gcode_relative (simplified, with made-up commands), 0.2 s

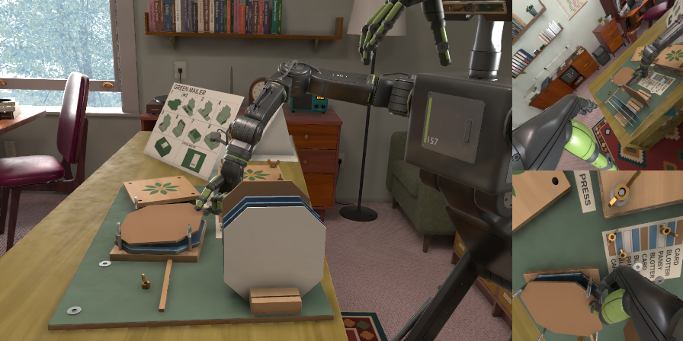R 649 -212 75, 86 31 -40, -38 -11 -92, 0, tips 16 37 123, 18 56 125, 7 45 62, -10 43 56, -22 42 51. L 461 202 460, 0 0 -100, -83 56 0, 96, tips 15 12 123, 21 -106 124, 4 -106 125, -13 -107 122, -28 -104 102. Base. Camera 998 764 508, -43 -85 -31, -90 44 2

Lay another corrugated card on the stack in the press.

T1 G91 G1 X-7.5 Y3.8 Z-2.6
T1 M100 (index) -1.1 0.7 0.0
